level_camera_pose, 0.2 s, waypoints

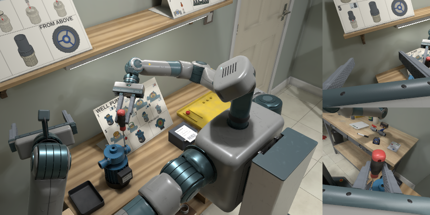R -172 776 927, -17 48 -86, -98 -1 18, 33. L -357 543 647, -44 28 85, 89 3 45, 128. Base. Camera 1939, -1 61 79, 100 1 0
R457694482483548414402499518033 L411636412456528585589503545128 B500500500

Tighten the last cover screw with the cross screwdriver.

R457695482484548414402499518000
